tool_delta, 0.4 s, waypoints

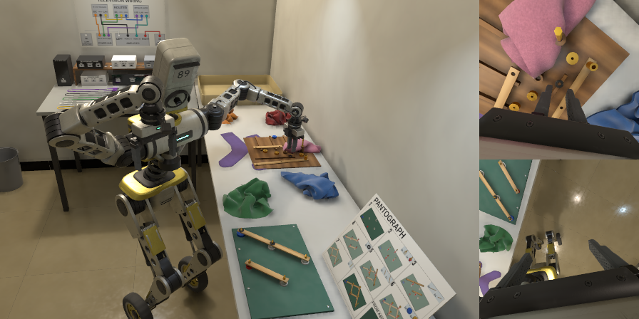R -214 577 965, 0 100 0, -68 0 -73, 110. L 307 936 1725, 0 100 0, 48 0 -88, 27. Base. Camera 999, 2 51 86, 100 -5 0

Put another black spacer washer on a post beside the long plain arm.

R500500500 L500501538500500499500 B500500500
